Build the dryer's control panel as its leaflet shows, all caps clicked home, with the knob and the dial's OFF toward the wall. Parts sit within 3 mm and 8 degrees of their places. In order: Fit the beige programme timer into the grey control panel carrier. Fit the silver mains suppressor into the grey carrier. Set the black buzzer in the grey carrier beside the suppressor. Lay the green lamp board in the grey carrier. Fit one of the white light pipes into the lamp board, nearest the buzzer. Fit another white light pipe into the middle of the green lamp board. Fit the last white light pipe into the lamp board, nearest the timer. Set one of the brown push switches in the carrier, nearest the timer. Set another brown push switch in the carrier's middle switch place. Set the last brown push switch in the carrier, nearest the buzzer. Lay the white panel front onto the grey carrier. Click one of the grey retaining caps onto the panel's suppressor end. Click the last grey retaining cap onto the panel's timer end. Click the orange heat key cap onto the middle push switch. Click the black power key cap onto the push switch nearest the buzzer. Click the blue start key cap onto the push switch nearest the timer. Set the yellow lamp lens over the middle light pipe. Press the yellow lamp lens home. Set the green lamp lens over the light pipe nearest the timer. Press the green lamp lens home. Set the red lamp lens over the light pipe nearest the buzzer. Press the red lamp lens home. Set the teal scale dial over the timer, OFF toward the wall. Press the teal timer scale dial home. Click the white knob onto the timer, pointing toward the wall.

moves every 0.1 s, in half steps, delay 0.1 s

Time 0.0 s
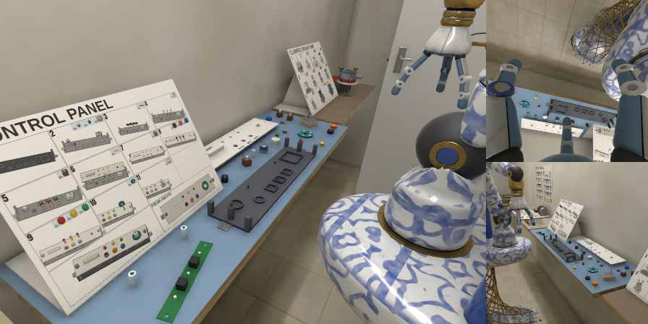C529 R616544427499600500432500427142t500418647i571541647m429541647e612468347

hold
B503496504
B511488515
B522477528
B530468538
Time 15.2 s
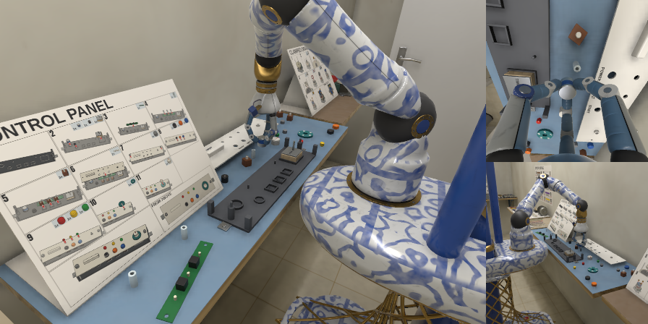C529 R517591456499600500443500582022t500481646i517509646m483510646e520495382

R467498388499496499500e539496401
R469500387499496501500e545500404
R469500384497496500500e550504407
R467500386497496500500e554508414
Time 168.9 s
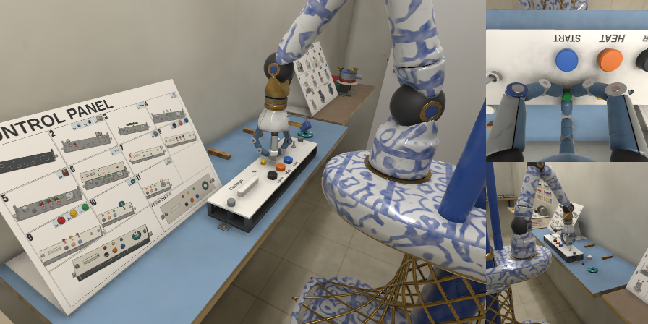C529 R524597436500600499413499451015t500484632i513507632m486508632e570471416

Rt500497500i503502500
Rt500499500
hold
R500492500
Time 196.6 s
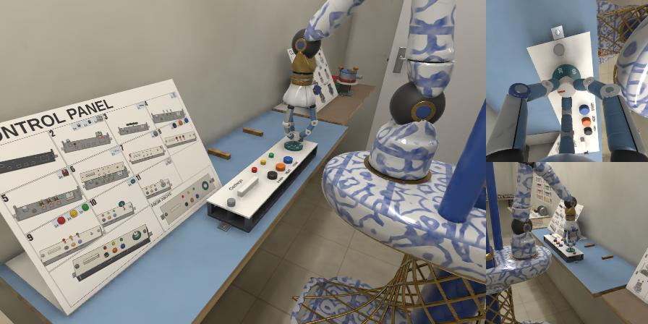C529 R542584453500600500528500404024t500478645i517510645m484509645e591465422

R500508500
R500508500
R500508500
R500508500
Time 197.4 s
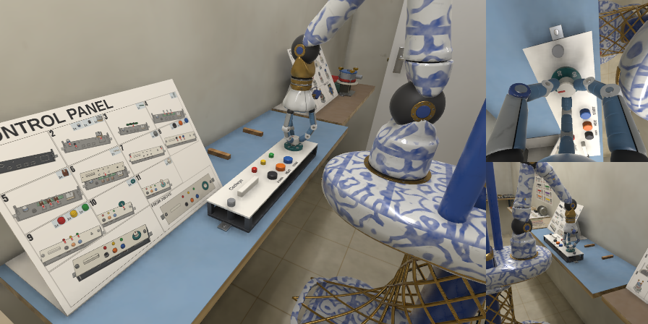C529 R542588453500600500528500404024t500478645i517510645m484509645e588466423

R501502501
Ri489491494m511494495
hold
R500500500t500513494i485490491m515492492
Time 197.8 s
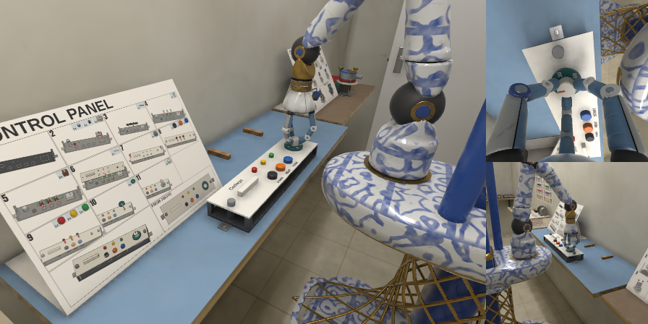C529 R542589454500600500528500404024t500478645i517510645m484509645e588466423

R500504500t500522489i475484483m525486483
R500510500t500525486i471482478m529483479
R500514500
R500514500
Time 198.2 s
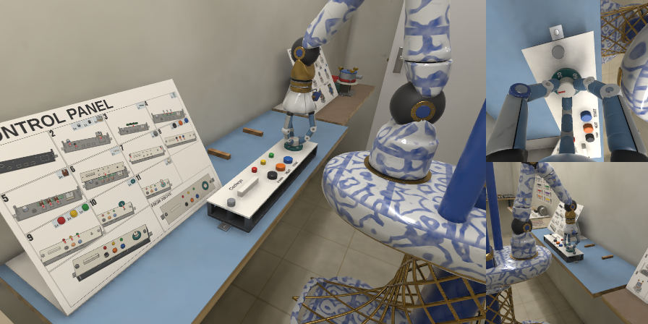C529 R542590454500600500528500404023t500479645i517509644m485509644e586466423

R500514500
hold
hold
hold
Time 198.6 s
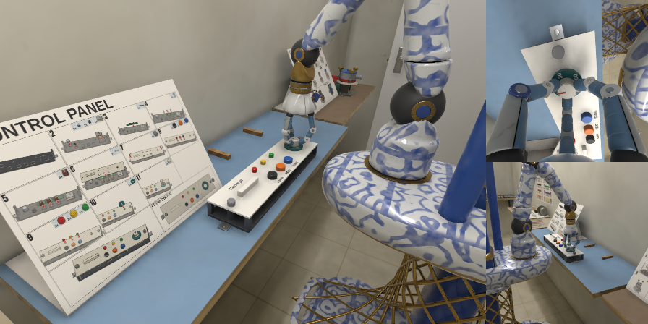C529 R542590454499600500528501404022t500480644i517510644m485509644e586466423

R501504499
R501500499t500518491i477485485m522487486
Rt500506497i491494496m508495496
Rt500500499i500500501m501500500
Rt500499500i501501500m500501500
Ri501501500m499501500
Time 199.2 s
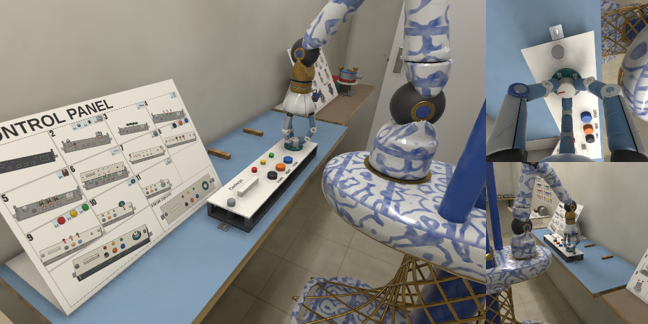C529 R542590454500600500528500404025t500478644i518510645m484510645e587466423

R501502501
R501496501
R500478500500502500500
R499456499500510500500m501499499
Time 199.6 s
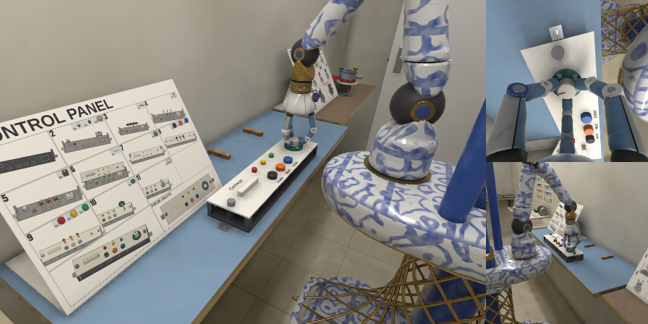C529 R542590454500600500528500404028t500477645i519511645m482511645e587466423

R496426496500536500500
R489406491500562500500t500498501i502501501m496502501
R478414477500576500500t500497501i503502501m495503501
R463432463499582499500t500496502i504502502m495503502
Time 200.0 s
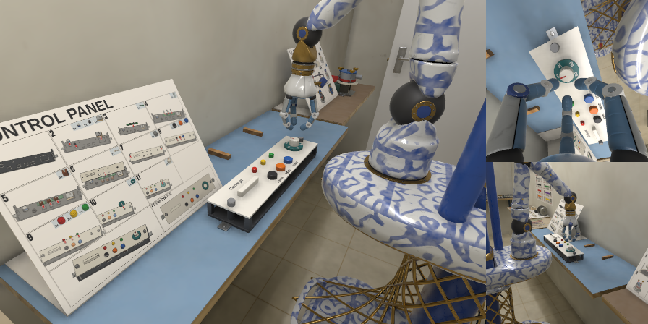C529 R541575453499600500502500400028t500477645i519511645m482511644e599465420

R451456450497584500500
R443478441499584501500t500495501i504502501m496502501
R436494434500580500500t500491500i508505500m491505500
R434506433499574499500t500490500i509505500m490505500
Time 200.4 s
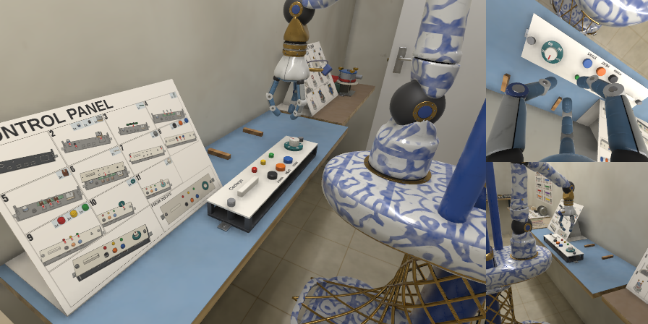C529 R532564442499600500442500418038t500473647i524513647m477514646e600464418

R448520447497556500500t500493500i507504500
R467528465499534501500
R486520483499514501500
R496508496499504501500
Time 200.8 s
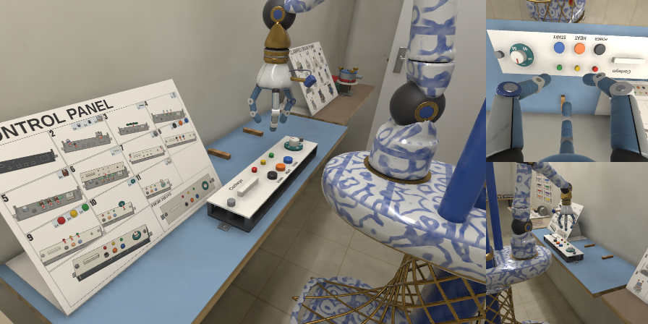C529 R521568430500600500414500449059t500463647i532518647m468518646e590465418

R500500500
hold
hold
hold
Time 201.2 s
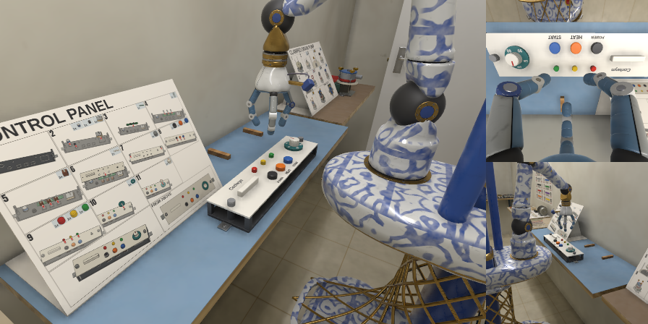C529 R520569430500600500413500451059t500463647i533519647m467519646e590465418

hold
hold
hold
hold
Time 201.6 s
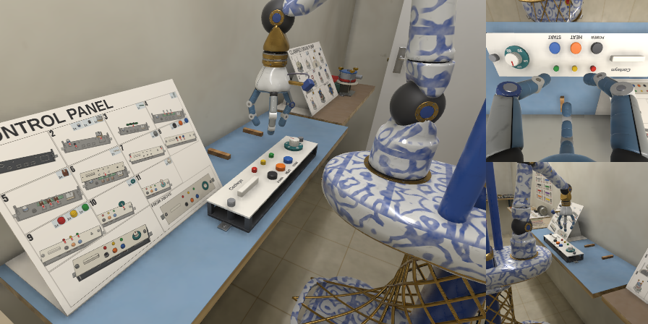C529 R520569430500600500413500451059t500463647i533519647m467519646e590465418

hold
hold
hold
hold
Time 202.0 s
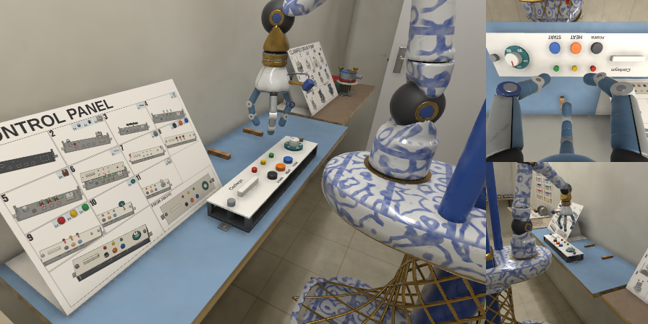C529 R520569430500600500413500451059t500463647i533519647m467519646e590465418

done
